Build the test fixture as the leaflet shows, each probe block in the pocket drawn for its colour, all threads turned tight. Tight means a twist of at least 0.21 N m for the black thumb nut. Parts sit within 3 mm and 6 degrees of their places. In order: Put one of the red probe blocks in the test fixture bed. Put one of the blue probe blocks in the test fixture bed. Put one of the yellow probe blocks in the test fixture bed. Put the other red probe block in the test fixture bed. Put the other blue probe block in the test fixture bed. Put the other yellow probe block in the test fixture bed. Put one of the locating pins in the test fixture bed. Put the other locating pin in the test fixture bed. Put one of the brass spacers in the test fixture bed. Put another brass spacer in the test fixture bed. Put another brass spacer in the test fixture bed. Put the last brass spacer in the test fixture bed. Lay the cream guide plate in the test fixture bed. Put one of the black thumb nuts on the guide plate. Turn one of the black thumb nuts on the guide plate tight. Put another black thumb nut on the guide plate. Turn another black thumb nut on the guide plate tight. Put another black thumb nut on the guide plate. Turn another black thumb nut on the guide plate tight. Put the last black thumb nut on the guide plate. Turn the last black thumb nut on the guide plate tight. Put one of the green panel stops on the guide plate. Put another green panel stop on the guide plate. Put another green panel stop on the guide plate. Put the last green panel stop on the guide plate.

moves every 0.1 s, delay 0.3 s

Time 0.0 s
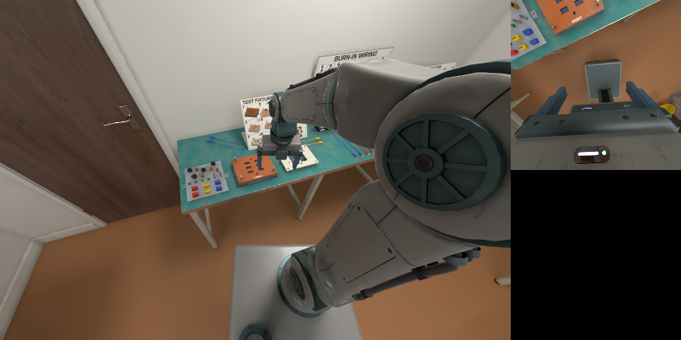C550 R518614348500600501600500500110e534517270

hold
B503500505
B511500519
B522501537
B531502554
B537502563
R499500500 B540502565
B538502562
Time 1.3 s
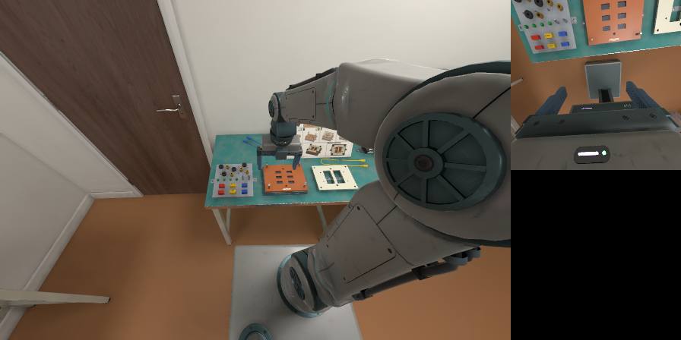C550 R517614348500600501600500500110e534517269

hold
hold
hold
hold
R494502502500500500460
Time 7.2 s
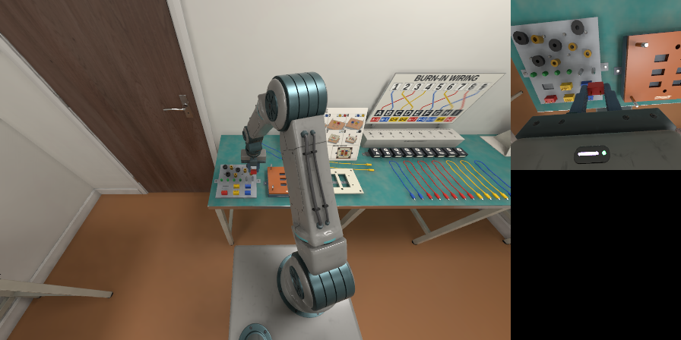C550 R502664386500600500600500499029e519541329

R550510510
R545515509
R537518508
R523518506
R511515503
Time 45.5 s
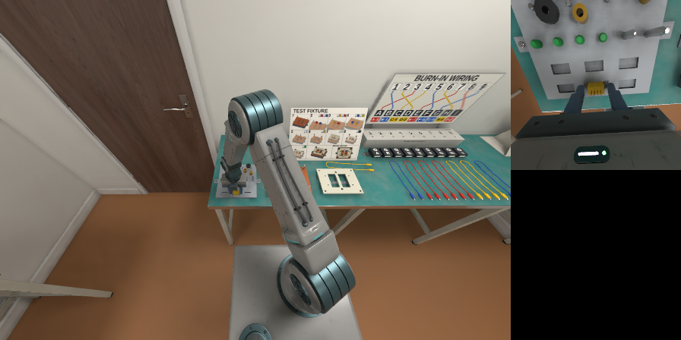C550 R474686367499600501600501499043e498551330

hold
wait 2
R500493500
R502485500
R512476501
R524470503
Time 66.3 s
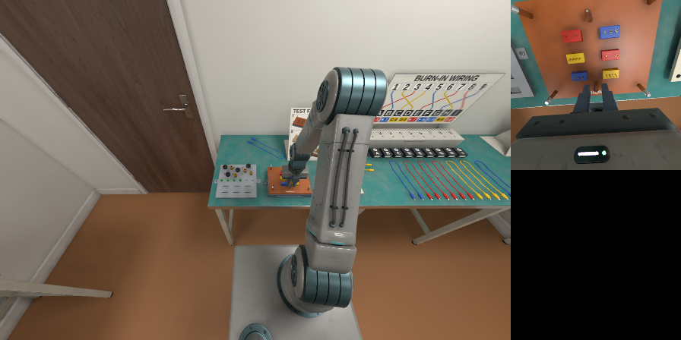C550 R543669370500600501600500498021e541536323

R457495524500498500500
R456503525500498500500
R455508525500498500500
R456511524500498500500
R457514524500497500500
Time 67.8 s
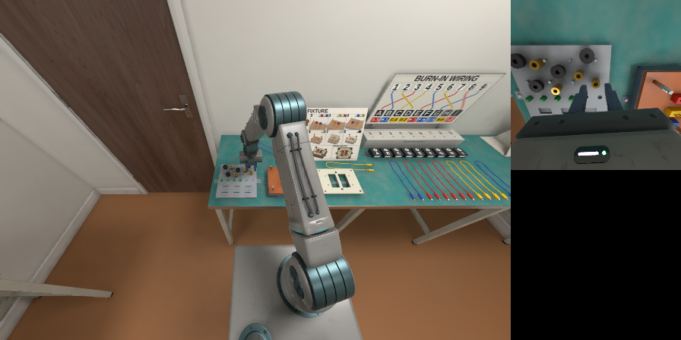C550 R493680399500600501600500507032e513558342

R501506500
R501512500
R501514500
R501512500
hold
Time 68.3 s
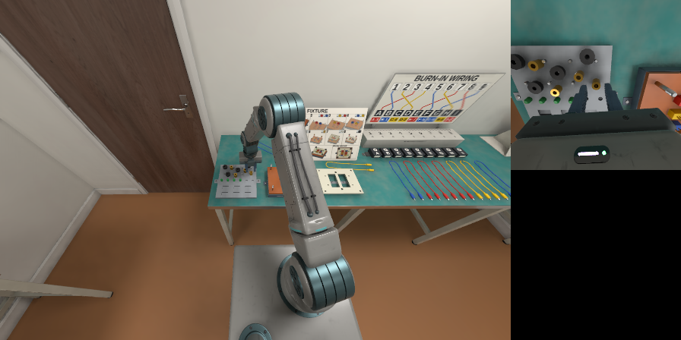C550 R493682399500600501600500507032e513559343

R500502500
R500500500
R500500500500500500478
hold
hold
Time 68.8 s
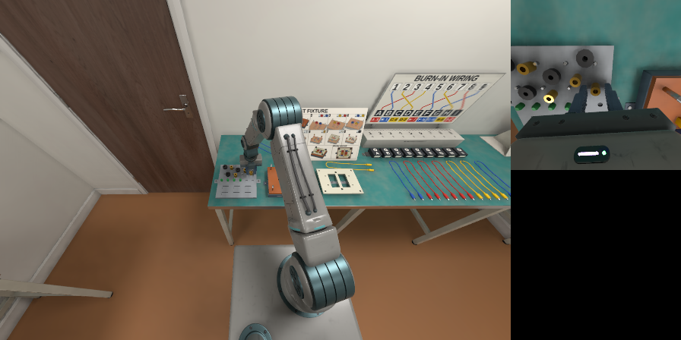C550 R493686399500600501600500507032e513561344

hold
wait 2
R500492500
R502483500
R511471501
R522464502500502500500
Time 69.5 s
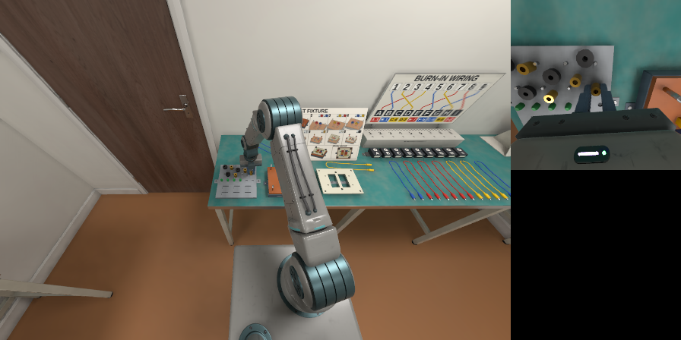C550 R493684399500600501600500507017e513560344

R534463503500503500500
R543468504499504500500
R546478504499504500500
R543487504500504500500
R531499503500503500500
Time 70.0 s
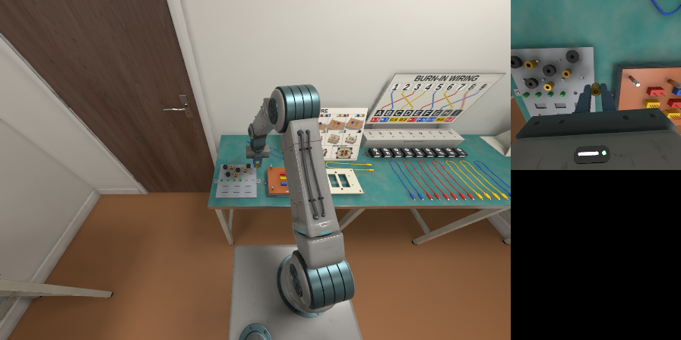C550 R509667400500600501600500503017e522549337

R518507502
R507507501
hold
hold
R500500500
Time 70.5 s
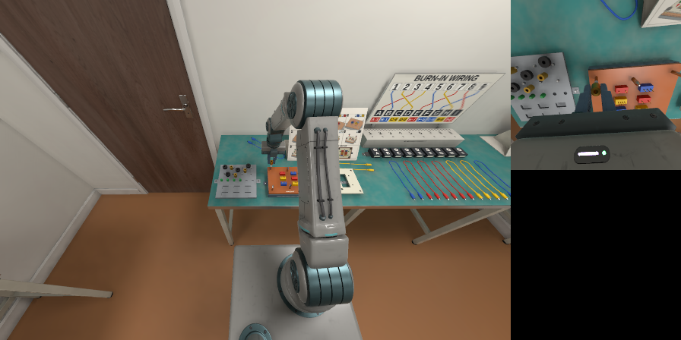C550 R521667401500600501600500499017e529548337

hold
R500503500
R500507501
R500511501
R500514500
R500518500
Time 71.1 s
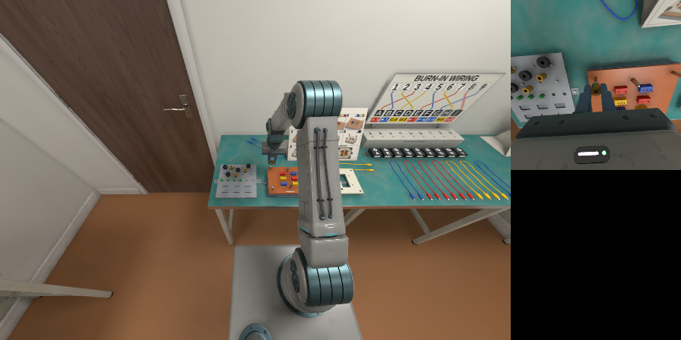C550 R521668401500600501600500499017e529549338

R500521500
R500517500
R500511500
R500504500
hold
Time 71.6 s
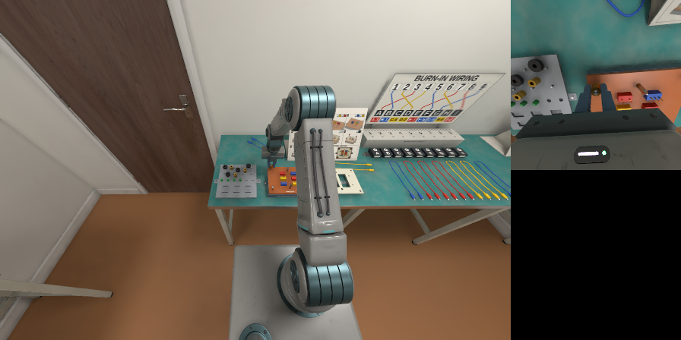C550 R521677401500600501600500499017e529554342

hold
R500500500500501500511
hold
hold
hold
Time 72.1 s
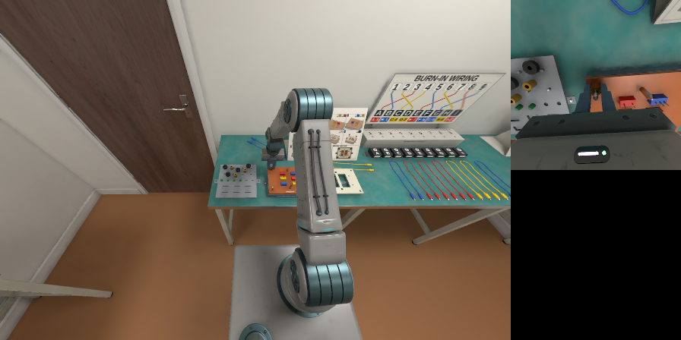C550 R521679401500600501600500499028e529555343

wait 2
R500494500
R500487500
R499476500
R496469500
R480473500
R463483501
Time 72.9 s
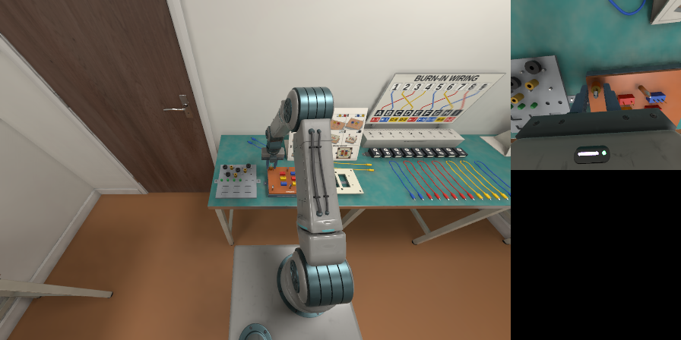C550 R521673401500600501600500498028e529552340

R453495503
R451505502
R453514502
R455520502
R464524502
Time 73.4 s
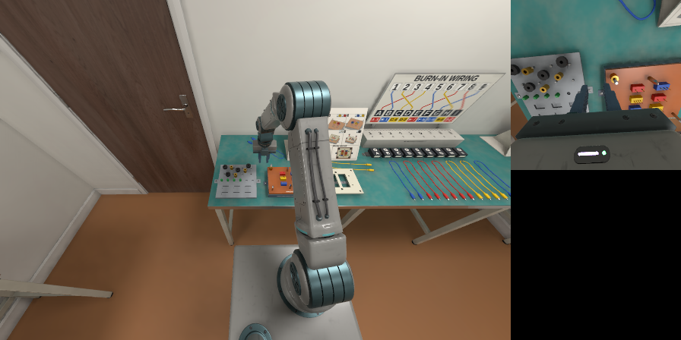C550 R502666403500600501600500498028e519550338

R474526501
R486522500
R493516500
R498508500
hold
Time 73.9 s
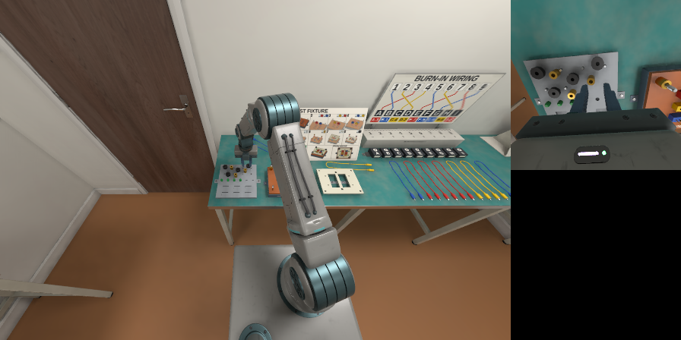C550 R486677403500600501600500498028e509560342

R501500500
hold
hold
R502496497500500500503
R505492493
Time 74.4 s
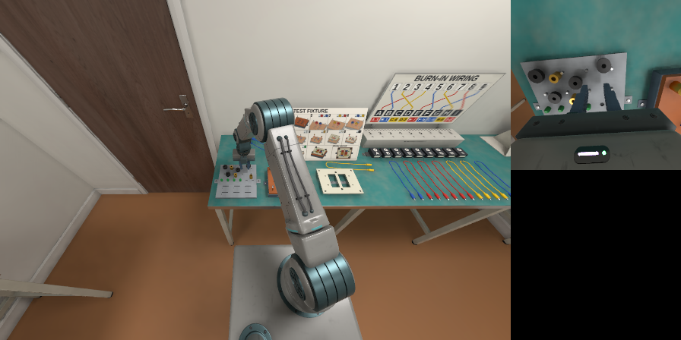C550 R485681404500600501600500499028e508562343

R513492485
R519497477
R518508477
R514519482
R508521491
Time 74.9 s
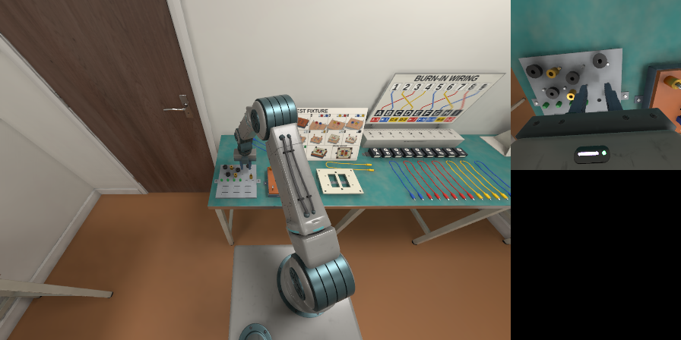C550 R489678399500600501600500498031e511556340

R503516497
R500508499
hold
hold
R500500500500500500478
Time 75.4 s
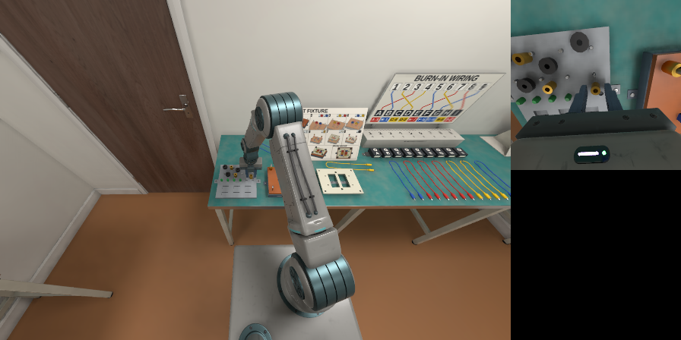C550 R493686393500600501600500499031e511558342

hold
hold
hold
hold
hold
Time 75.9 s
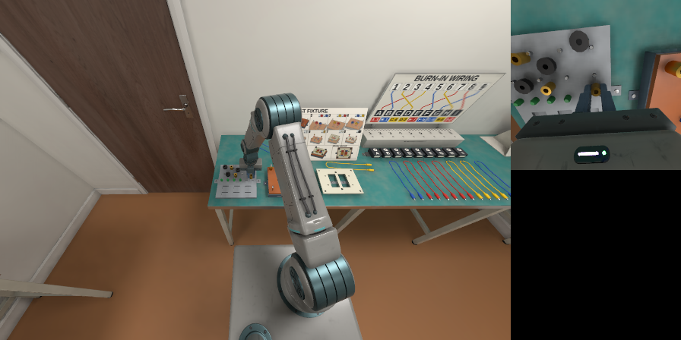C550 R493686393500600501600500499016e511558342

R500492500
R502484500
R510473501
R521467503
R533467505
R543471505
R549478506
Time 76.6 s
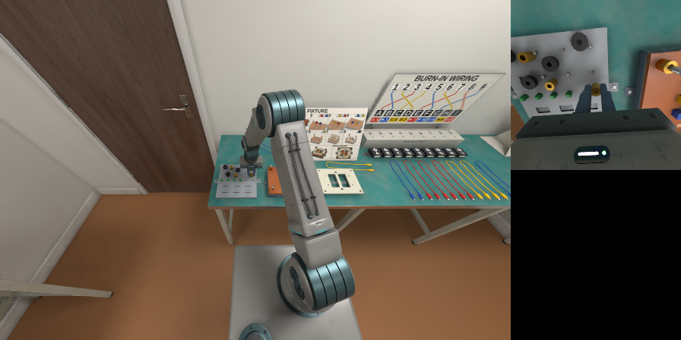C550 R497676393500600501600500499016e515551337

R552483506
R553487507
R553490507
R553493507
R554495507
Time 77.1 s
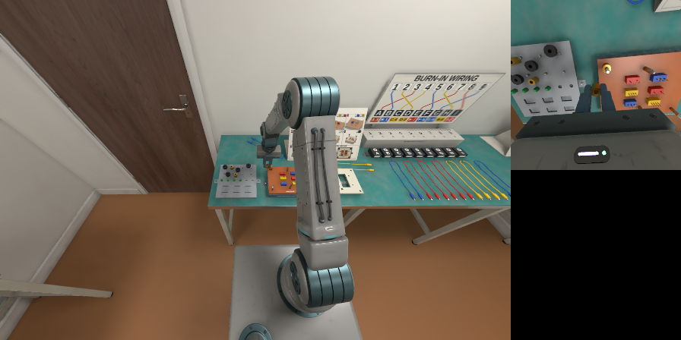C550 R523665396500600501600500499016e530544333

R554498507
R554500506500500499500
R550504506
R543507506
R530510504
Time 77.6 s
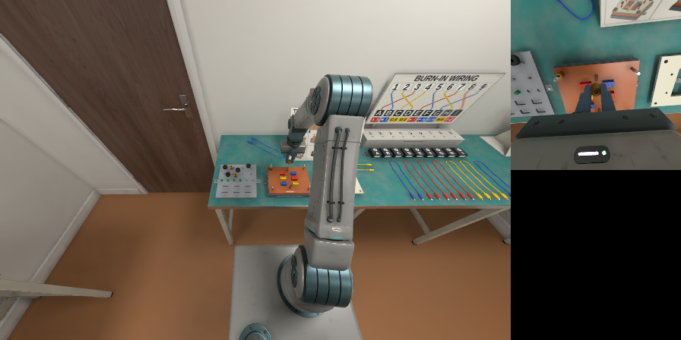C550 R552663399500600501600500499016e545545334

R517510502
R507507500
hold
hold
hold
